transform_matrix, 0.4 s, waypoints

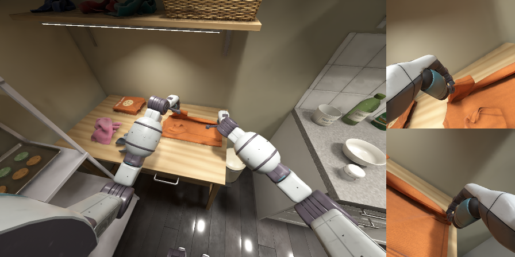R 795 -38 872, 35 1 -94, 94 0 35, 0, tips 23 56 150, 30 70 154, 6 66 152. L 796 270 936, 32 1 -95, -95 0 -32, 0, tips 22 -54 151, 29 -71 155, 6 -66 153. Base. Head 12 48. Camera 151 16 1507, 66 14 -74, 21 -98 0
right matrix: -0.005 0.935 0.354 0.795 1.000 0.003 0.005 -0.038 0.004 0.354 -0.935 0.872; gripper: 0.000; thumb: 0.023 0.056 0.150; index: 0.030 0.070 0.154; middle: 0.006 0.066 0.152
left matrix: -0.001 -0.949 0.316 0.796 -1.000 0.003 0.008 0.270 -0.009 -0.316 -0.949 0.936; gripper: 0.000; thumb: 0.022 -0.054 0.151; index: 0.029 -0.071 0.155; middle: 0.006 -0.066 0.153
base: 0.000 0.000 0.000
head: 0.209 0.837

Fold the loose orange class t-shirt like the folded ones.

right matrix: -0.006 0.888 0.460 0.783 1.000 0.003 0.007 -0.038 0.005 0.460 -0.888 0.867; thumb: 0.025 0.072 0.143; index: 0.029 0.053 0.147; middle: 0.006 0.062 0.150
left matrix: -0.001 -0.906 0.423 0.755 -1.000 0.007 0.013 0.270 -0.015 -0.423 -0.906 0.923; thumb: 0.025 -0.073 0.143; index: 0.029 -0.052 0.147; middle: 0.007 -0.061 0.150
